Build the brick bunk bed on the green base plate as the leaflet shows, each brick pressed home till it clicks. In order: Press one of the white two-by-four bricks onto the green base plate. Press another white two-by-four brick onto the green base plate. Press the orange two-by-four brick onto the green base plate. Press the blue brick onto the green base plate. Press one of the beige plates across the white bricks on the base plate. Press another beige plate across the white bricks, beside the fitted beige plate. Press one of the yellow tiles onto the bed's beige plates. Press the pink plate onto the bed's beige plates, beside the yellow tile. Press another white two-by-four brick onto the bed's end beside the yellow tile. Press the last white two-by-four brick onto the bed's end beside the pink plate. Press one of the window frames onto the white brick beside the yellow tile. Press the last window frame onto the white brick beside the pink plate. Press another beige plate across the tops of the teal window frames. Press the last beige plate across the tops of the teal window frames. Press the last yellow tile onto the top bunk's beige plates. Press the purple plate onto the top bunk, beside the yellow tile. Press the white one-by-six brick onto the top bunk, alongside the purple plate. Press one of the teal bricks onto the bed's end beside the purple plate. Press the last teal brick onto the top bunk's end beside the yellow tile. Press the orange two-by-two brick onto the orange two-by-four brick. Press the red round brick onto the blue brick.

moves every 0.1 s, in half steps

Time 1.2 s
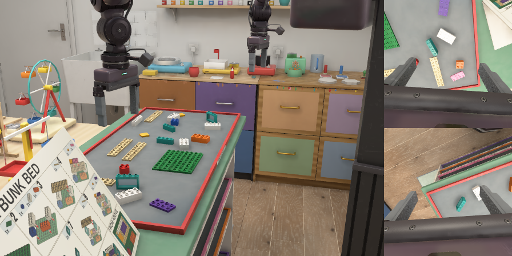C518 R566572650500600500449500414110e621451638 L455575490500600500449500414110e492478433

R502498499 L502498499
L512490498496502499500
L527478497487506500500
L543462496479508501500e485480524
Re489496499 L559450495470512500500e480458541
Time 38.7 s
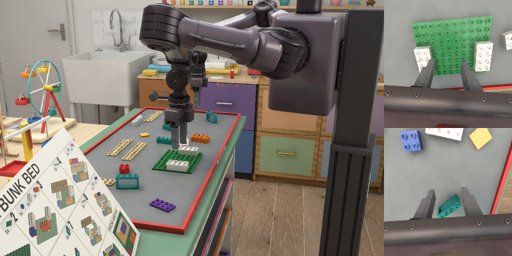C518 R506615666500600500513500599044e576519668 L491616553500600499542501591045e484518483

L535502590
L535504590
L534504588
L534504588
L534506588
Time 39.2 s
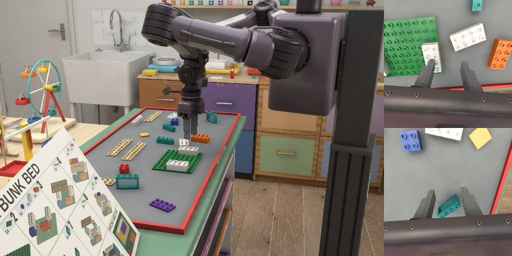C518 R506615666500600500513500599044e576519668 L500617578500600499542501591045e483519511

L534508588e519510593
L531508586502500499500e526508588
L528508575
L523510562
L516510541
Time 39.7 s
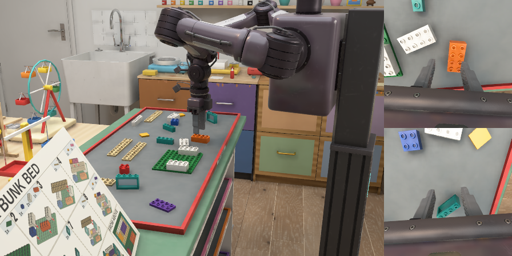C518 R506615667500600500513500599044e576519668 L507620600500600499542501591045e489522533

L510508524
L505502509
hold
L501498497
hold
hold
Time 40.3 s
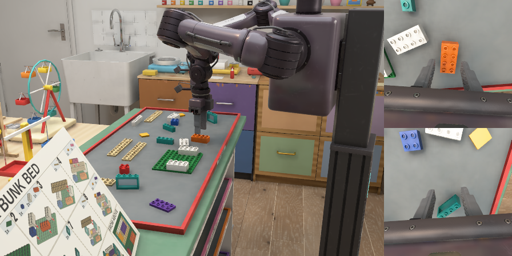C518 R506615667500600500513500599044e576519668 L508621602500600500542500591045e490523536

hold
L501500496
hold
hold
L499498496
hold
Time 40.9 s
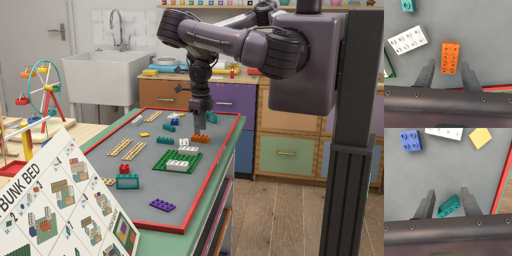C518 R506615667500600500513500599044e576519668 L508621602500600500542500591045e490523536

L501498497
L502506499
L503518501500498500500
L502526499
L499528498
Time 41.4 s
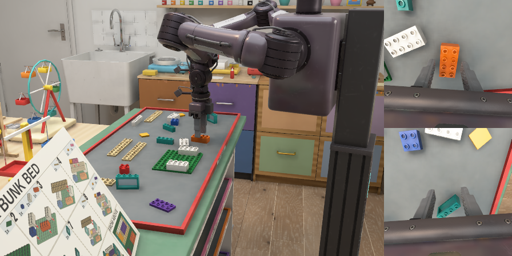C518 R506615667500600500513500599044e576519668 L508626603500600500541500591045e491525537

L499524498
L501516497
L501508497
hold
L501500497
L501500497500500500476
hold
